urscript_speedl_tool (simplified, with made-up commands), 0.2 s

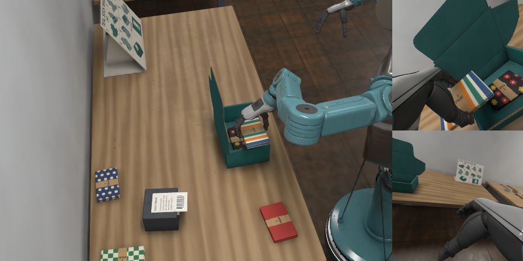R 471 1149 1674, -16 91 -39, -93 0 37, 91, tips 15 -6 125, 21 100 126, 4 100 126. L 109 1181 1169, 0 100 -1, 97 0 22, 75, tips 15 -2 124, 21 -92 126, 4 -92 125. Base. Camera 2119, -5 71 71, 100 7 0

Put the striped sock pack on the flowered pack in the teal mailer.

right: speedl(in_tool([0.000, 0.000, 0.000, 0.00, 0.00, 0.00]), a=5)
right: rq_move(14)
right: set_thumb([0.000, 0.000, 0.000])
right: set_index([0.000, 0.000, 0.000])
right: set_middle([0.000, 0.000, 0.000])
left: speedl(in_tool([0.213, 0.020, 0.056, 0.00, 0.00, 0.14]), a=5)
left: rq_move(94)
left: set_thumb([0.000, 0.000, 0.000])
left: set_index([0.000, 0.000, 0.000])
left: set_middle([0.000, 0.000, 0.000])
set_base([0.000, 0.000, 0.00])
